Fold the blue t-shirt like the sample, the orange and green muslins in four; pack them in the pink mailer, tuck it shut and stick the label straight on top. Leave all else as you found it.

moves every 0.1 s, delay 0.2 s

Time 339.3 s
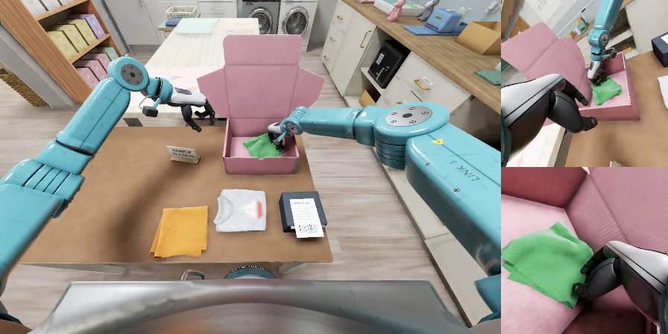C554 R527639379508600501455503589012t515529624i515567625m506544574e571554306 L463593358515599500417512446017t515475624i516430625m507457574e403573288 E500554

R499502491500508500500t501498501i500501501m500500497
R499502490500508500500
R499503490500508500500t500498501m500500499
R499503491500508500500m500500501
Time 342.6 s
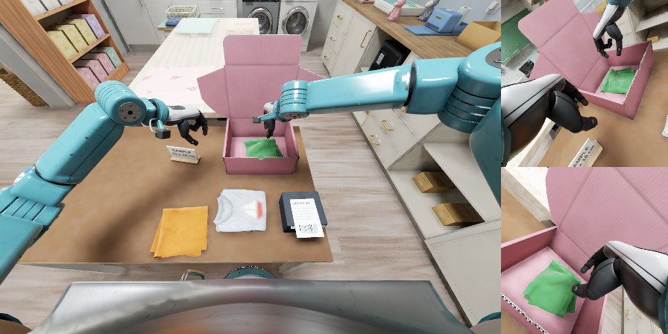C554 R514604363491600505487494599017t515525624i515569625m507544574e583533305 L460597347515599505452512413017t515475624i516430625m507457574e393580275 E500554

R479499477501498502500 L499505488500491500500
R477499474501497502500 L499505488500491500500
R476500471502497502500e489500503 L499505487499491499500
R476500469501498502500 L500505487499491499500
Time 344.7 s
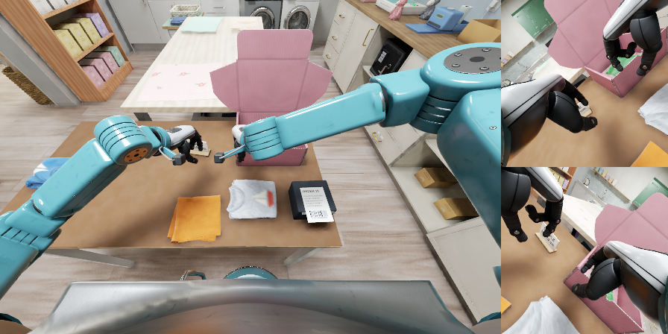C554 R491603336485598509480488597017t515525624i515569625m507544574e571535305 L459602335515598510481513403017t515475624i516430625m507457574e390585265 E500554

B469529500
B478520500
B489510500
hold
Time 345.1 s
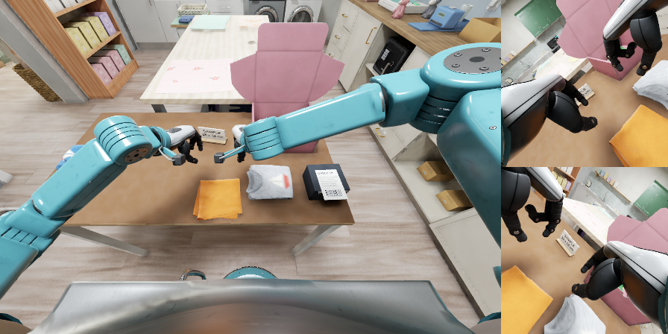C554 R491603337486599509480488597017t515525624i515569625m507544574e573535307 L460602335515598510481513403017t515475624i516430625m507457574e392585266 E500554

hold
hold
hold
hold
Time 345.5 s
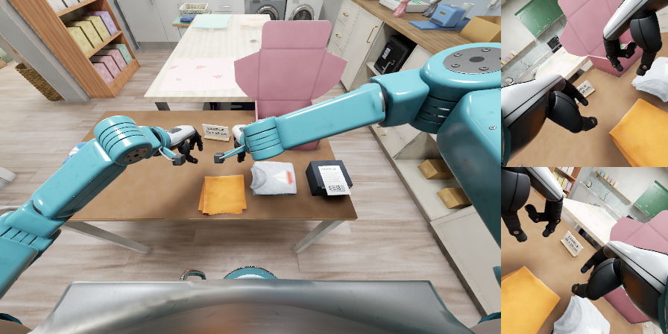C554 R491603336485599509480488597017t515525624i515569625m507544574e573535307 L459602335515598510481513403017t515475624i516430625m507457574e392585267 E500554

hold
hold
R500503500499500500500 L499504500499500500500
R500508501498501500500 L498508501498499500500
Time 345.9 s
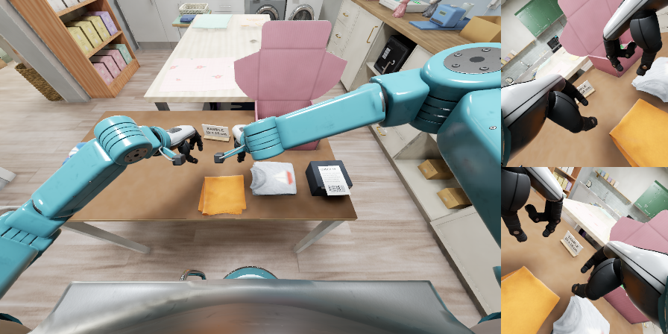C554 R491603336485599509480488597017t515525624i515569625m507544574e573535307 L459602335515598510481513403017t515475624i516430625m507457574e392585267 E500554

R501513502497502500500 L497514502496498500500
R501517502496502500500 L497518502496498500500
R500521502495502501500 L497523502495498500500
R500524502495502501500 L497525501495498500500
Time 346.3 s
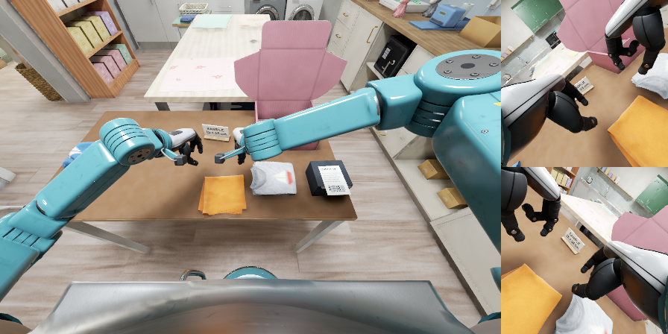C554 R492608337486599505482492598017t515525624i515569625m507544574e573538307 L458607335515599506483508402017t515475624i516430625m507457574e392586266 E500554

R500526502497502500500e496514500 L498527501496498500500
R500526502498501500500e494513500 L499527501
R499526501e494514500 L500527500
R499526500 L502526500500500500500
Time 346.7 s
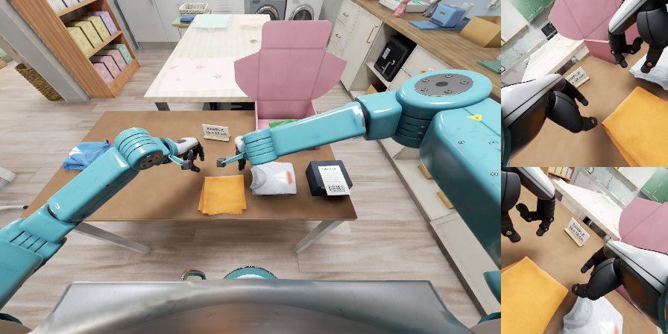C554 R491620338485599500485498599017t515525624i515569625m507544574e571544308 L457620336515599500485503401017t515475624i516430625m507457574e394589264 E500554

R497524500 L503524500
R497520500 L503520500
R497515499 L503515500
R498511500 L502511500
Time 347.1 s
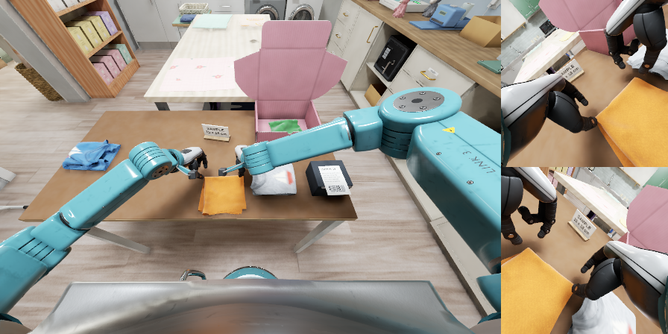C554 R490628337485599500485498599017t515525624i515569625m507544574e568551307 L458628335515599500485502401017t515475624i516430625m507457574e395592261 E500554

R499506500 L502506500
hold
hold
hold
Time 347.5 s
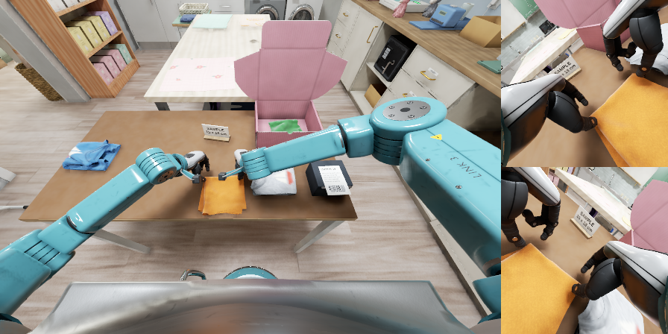C554 R490631337485599500484498599017t515525624i515569625m507544574e568553307 L459631336515599500485503401017t515475624i516430625m507457574e396593260 E500554

hold
hold
R500499501
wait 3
R499502499500500501500t500498500i500502500 L500501500500499499500t500502500i499499500
R498503498500499502500 L500502499499499498500
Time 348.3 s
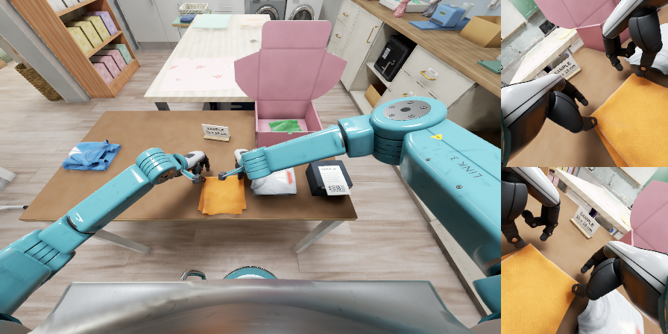C554 R490631338485599500484498599017t515525624i515569625m507544574e568553307 L459631336515599500485503401017t515475624i516430625m507457574e396593260 E500554

R497505498500498502500 L501504498499498497500
R496506497500498502500 L501505498500498497500
R495508497500498502500 L501508498500498498500
R495509498500499502500 L501509498
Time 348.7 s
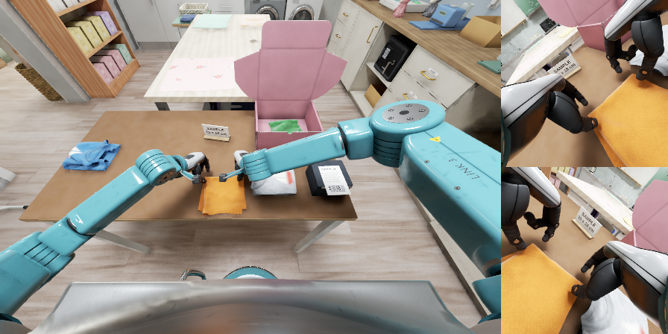C554 R489633337482598500483497598019t515523624i515571625m507544574e568555306 L460633335518598500488502401019t515477624i515430625m507457574e396594259 E500554

R497509499e496505499 L502509499500500499500
R498508500e496504499 L502508500500500499500
R499507500e497504499 L501507500
R499506499e499503499 L501505500
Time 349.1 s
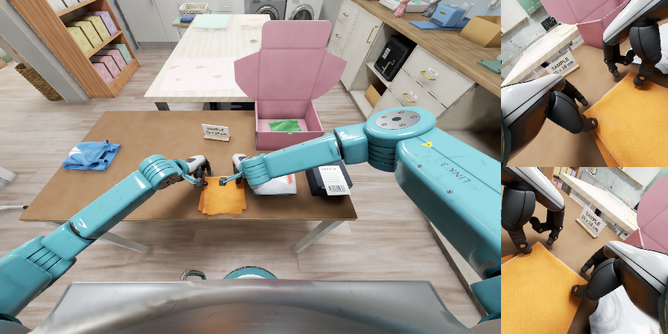C554 R487637336480598499482497598020t515523624i515571625m507544574e567558306 L460637335520598500489502401019t515477624i515430625m507457574e397596257 E500554

L501503500
hold
hold
hold
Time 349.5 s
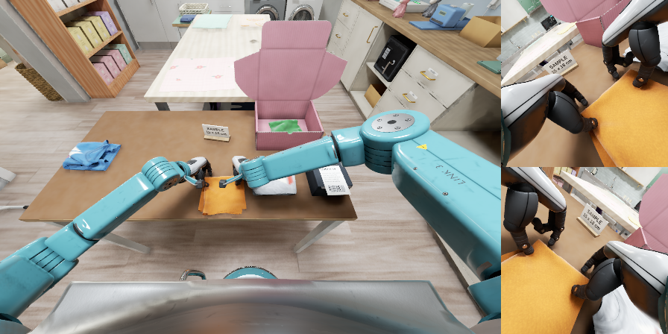C554 R487638336481598499482497598020t515523624i515571625m507544574e566559306 L461638335520598500489502401019t515477624i515430625m507457574e398596257 E500554

hold
R500502501 L500501500
R499505501 L501504500
R499506500 L501505500
R499506499
R499506499t501500500 L500502500
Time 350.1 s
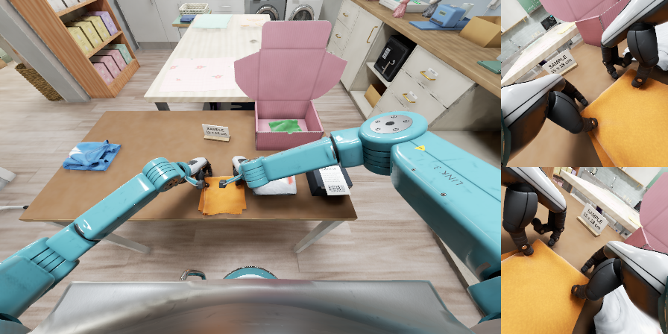C554 R486639336480598500482497598020t514523624i515571625m507544574e566560305 L461639335520598500489502401019t515477624i515430625m507457574e398596257 E500554

R499505499
R500504500 L500502501
R500503500 L500502501
Rt502500501
L500502500
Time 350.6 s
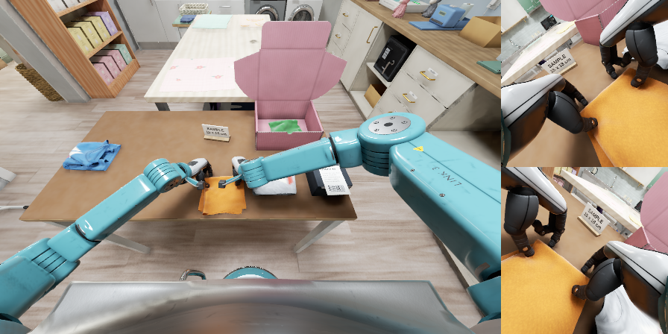C554 R486639337481598499482497598019t514523625i515571625m507544574e565560306 L461640335520598500489502401019t515477624i515430625m507457574e398597257 E500554

Rt502500501
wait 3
R500504499t501506500i500495500 Lt500495500i500505500
R501503498 L500502498
R501503497t501506500i500495500 L500502497i500505500
R501503497501500500500t500506500i500495500 L499502497t500496500i500505500
R501503497t500506500i500495500 L499503498t500496500i500505500
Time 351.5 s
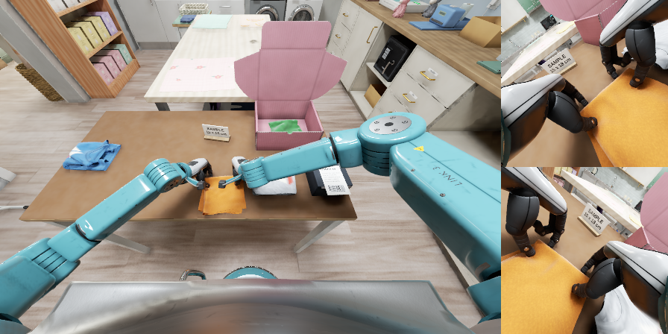C554 R486639336480598499482497598014t515527625i515567625m507544574e566560306 L461640334520598500489502401014t515474624i515433625m507457574e398597257 E500554

R501504497t500506500i500495500 L500503498i500505500
R501504497t500506499i500495500 L500503497t500496500i501505500
R501504497t500507499i501494500 L499503497t500496500i501505500
R501504497i501494500 L499503497i501506500
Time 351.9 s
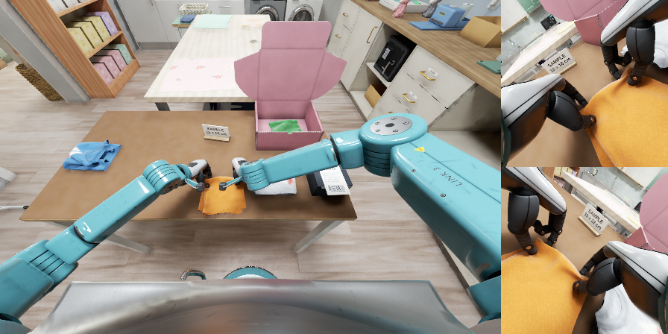C554 R487639335480598500481496598006t515532625i515563626m507544574e566560305 L461640333520598500489502401008t515470624i515439626m507457574e398597256 E500554

R501503497t500505500i501492500 L499503497t500496500i500506500
R501504496t499505500i500496499 L499503497t500496500i500506499
R501504496t499505500 L499503497t500496500i501508499
Rt499506499 L499503497t500496500i501506499
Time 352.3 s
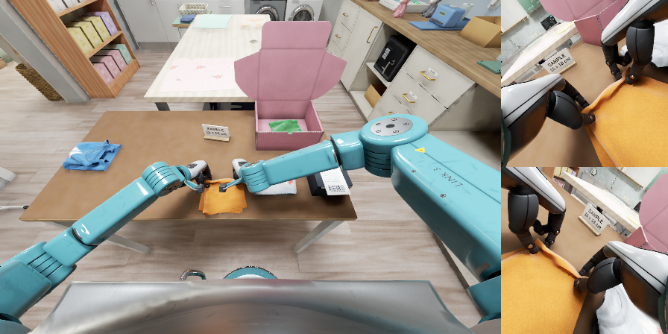C554 R487639334480598500481496598001t516536625i516561627m507544574e567561305 L461640332520598500489502401002t515466624i516443627m507457574e397597255 E500554

R501504498t499507500 Lt500495500i501504499
Rt499505499i501494498 Lt500495500
Rt500508497i502487497m500500499 Lt500495499i501509498
Rt501515494i504480494m500500497 Lt501488496i502516495m500500497
